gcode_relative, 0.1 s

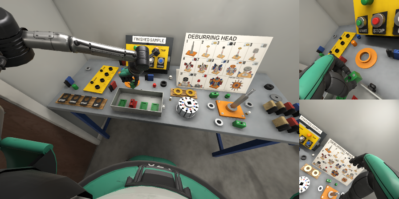R 423 -246 495, 0 0 -100, 100 0 0, 96, tips 15 -12 123, 21 106 124, 4 106 125, -13 107 122, -28 104 102. L 490 165 99, 1 -1 -100, -53 -85 0, 4, tips 18 -33 124, 16 -61 125, 7 -44 65, -10 -40 58, -21 -40 53. Base. Head 9 49. Camera 112 11 489, 58 10 -81, 15 -99 -1

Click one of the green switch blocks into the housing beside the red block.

T2 G91 G1 X-20.8 Y14.0 Z-1.7 A0.1 B0.0 C7.5 S0.0
T2 M100 (thumb) -1.7 8.2 4.4
T2 M100 (index) -1.4 -7.9 4.5
